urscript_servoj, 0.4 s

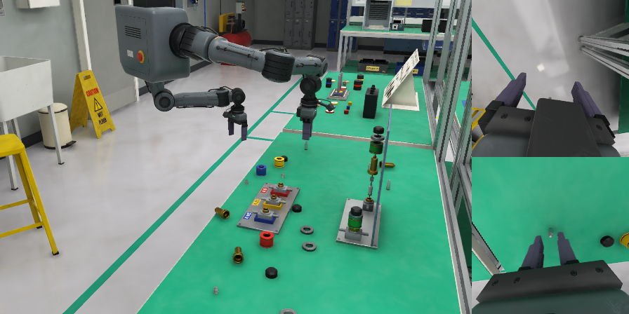R joints 62 75 -71 99 -83 -8 -10, 412 -475 863, 0 0 -100, -85 -53 0, 30. L joints 12 -6 -24 82 -6 -95 31, 461 41 704, 0 0 -100, 0 -100 0, 94. Torso joints 394. Base. Camera -853 -1607 1468, 57 72 -39, 78 -62 0
servoj([1.0758, 1.3109, -1.2397, 1.7209, -1.4421, -0.1394, -0.1750]) # right
rq_move(173) # right
servoj([0.2030, -0.1018, -0.4169, 1.4305, -0.1122, -1.6576, 0.5401]) # left
rq_move(0) # left
set_torso([0.394])
set_base([0.000, 0.000, 0.0000])

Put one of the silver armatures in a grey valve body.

servoj([1.0637, 1.3097, -1.2425, 1.7168, -1.4259, -0.1445, -0.1799]) # right
servoj([0.2022, -0.1018, -0.4167, 1.4315, -0.1123, -1.6580, 0.5400]) # left
